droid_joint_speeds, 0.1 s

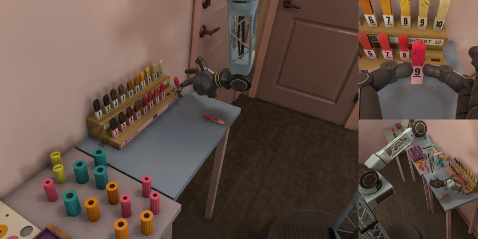R joints -2 70 -25 118 1 -65 115, 743 -265 894, 82 -32 -47, -35 -94 2, 15, tips 0 -21 158, 30 95 176, 0 17 160, -30 94 177. Torso joints 677. Camera 582 703 1464, 13 -79 -60, -98 -19 5

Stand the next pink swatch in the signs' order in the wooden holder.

[0.13, 0.41, 0.05, -0.37, 0.32, -0.75, -0.02, 1.00, 0.000, 0.000, 0.000, 0.000, 0.000, 0.000, 0.000, 0.000, 0.000, 0.000, 0.000, 0.000, -0.003]
